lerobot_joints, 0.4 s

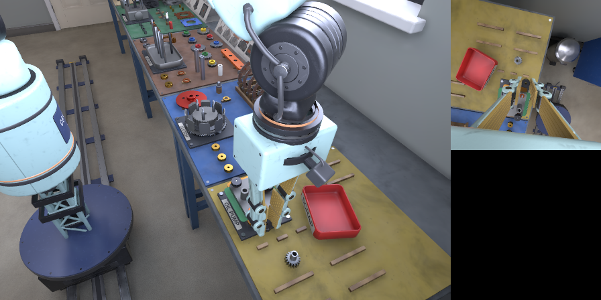R joints 54 46 89 0 46 32, 540 -695 106, 0 1 -100, -100 -7 0, 23. Torso joints 152. Camera 344 -944 584, 29 66 -69, 92 -40 0
{"j1.pos": 53.8, "j2.pos": 45.9, "j3.pos": 88.8, "j4.pos": 0.3, "j5.pos": 45.6, "j6.pos": 32.1, "grip.pos": 13, "t1.pos": 152.3}

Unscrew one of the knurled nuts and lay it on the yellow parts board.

{"j1.pos": 53.9, "j2.pos": 49.4, "j3.pos": 90.2, "j4.pos": 0.1, "j5.pos": 40.1, "j6.pos": 34.9, "grip.pos": 11, "t1.pos": 152.3}
